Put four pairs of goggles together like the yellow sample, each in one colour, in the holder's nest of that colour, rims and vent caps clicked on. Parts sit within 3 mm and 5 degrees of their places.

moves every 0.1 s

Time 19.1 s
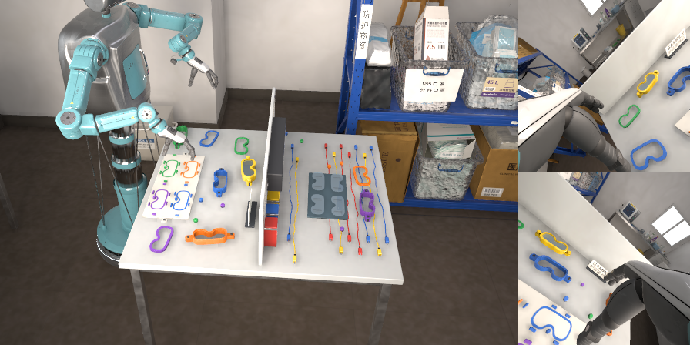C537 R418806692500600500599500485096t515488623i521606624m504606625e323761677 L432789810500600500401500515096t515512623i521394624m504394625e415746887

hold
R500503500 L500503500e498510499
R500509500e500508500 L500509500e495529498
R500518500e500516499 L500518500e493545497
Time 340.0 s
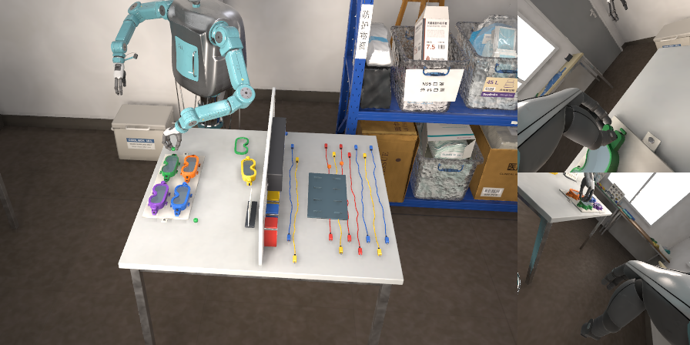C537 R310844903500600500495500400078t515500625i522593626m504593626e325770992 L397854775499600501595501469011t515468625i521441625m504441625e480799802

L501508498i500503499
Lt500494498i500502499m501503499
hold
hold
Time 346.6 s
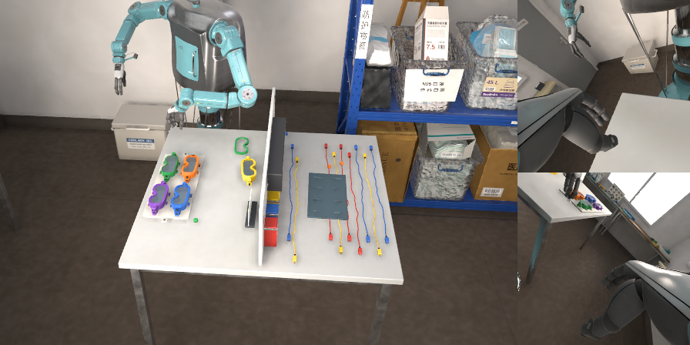C537 R310844903500600500495500400078t515500625i522593626m504593626e325770992 L397848820502600499580498441030t514475625i521430625m504431625e484801807

L507494551501510502500
L507495545501509501500
L505496534501507501500
L503497524501505501500e499506508
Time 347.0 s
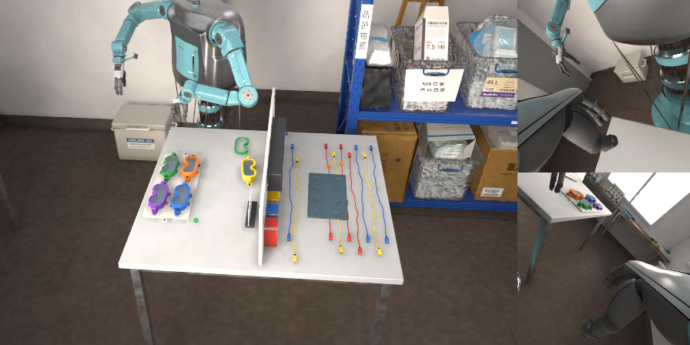C537 R310844903500600500495500400078t515500625i522593626m504593626e325770992 L399846837500600499573500432030t514475625i521430625m504431625e485804810

L502499512501503500500e499504506
L501500504
hold
hold
B499499500
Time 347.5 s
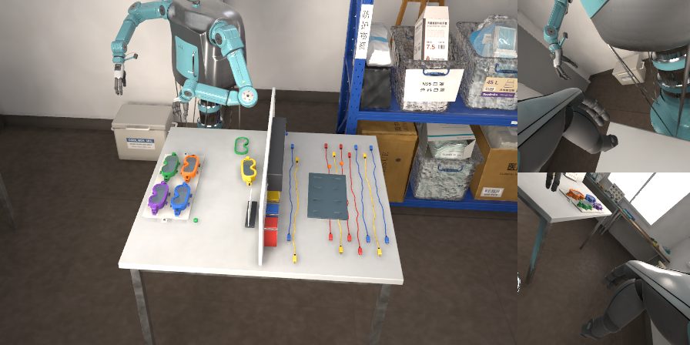C537 R310844903500600500495500400078t515500625i522593626m504593626e325770992 L400846839500600500572500430030t514475625i521430625m504431625e485805812

B494494500
B486484500
B476472500
B468463500
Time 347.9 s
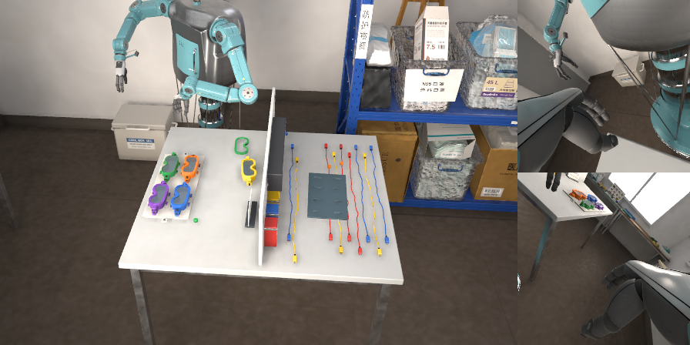C537 R310844914500600500495500400078t515500625i522593626m504593626e325770999 L400846850500600500572500431030t514475625i521430625m504431625e485805820

B464458499
B463458499
B465461499
B471467500
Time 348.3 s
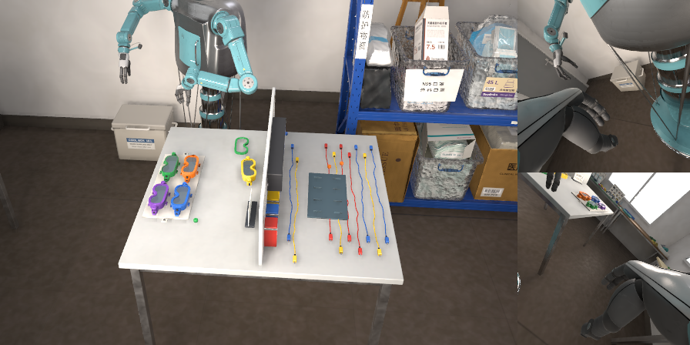C537 R310844938500600500495500400078t515500625i522593626m504593626e325770999 L399846874500600500572500430030t514475625i521430625m504431625e485805844

L500500499 B480476500
B490488500
B494499502
B487507508
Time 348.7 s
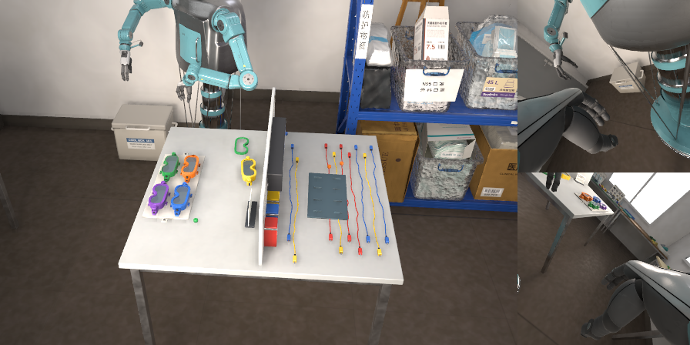C537 R310844944501600500495500400078t515500625i522593626m504593626e325770999 L400846880500600500572500431030t514475625i521430625m504431625e485805853

B474512515
B460515522
B450518527
B445520531
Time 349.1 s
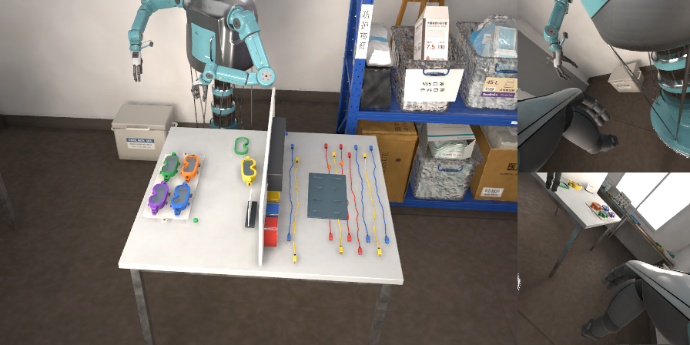C537 R329844943500600500502500400078t515500625i522593626m504593626e336770999 L423846886500600500577500436030t514475625i521430625m504431625e506805863

B444520532
B446519530
B451518527
B461515522
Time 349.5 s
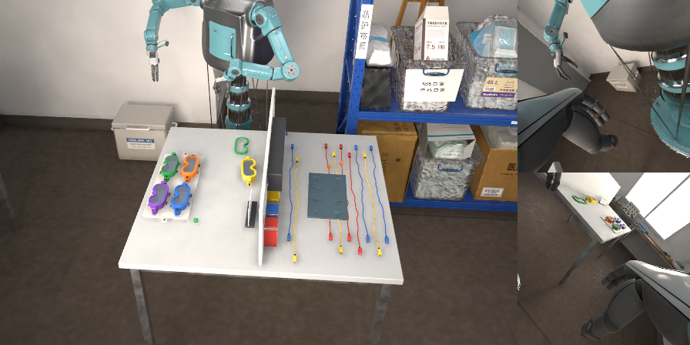C537 R353844944500600500511500401078t515500625i522593626m504593626e351770999 L451846895500600500582500443030t514475625i521430625m504431625e537805880

B473510516
B486505508
B497505503
B501512504
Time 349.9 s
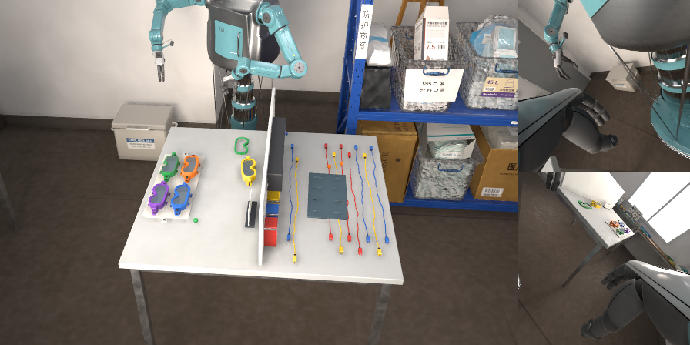C537 R358844943500600500514500401078t515500625i522593626m504593626e357770999 L458846897500600500584500445030t514475625i521430625m504430625e547805886

B501524508
B499536513
B498547517
B497555520
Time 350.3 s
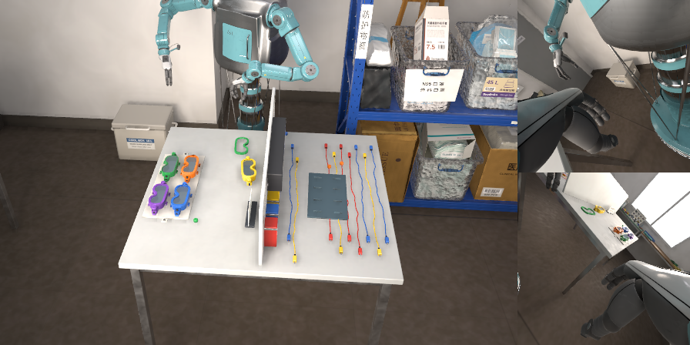C537 R373844928500600500518500402078t515500625i522593626m504593626e366770999 L475846886500600500586500449030t514475625i521430625m504430625e561805880

B496560522
B496563524
B497565524
B497564524
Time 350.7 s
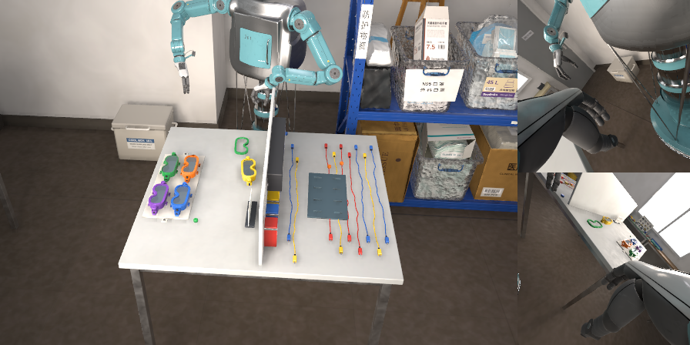C537 R400844906500600500525500403078t515500625i522593626m504593626e385770998 L504846871500600500589500455030t514475625i521430625m504430625e590805871

B497560522
B497553520
B498545517
B499535513
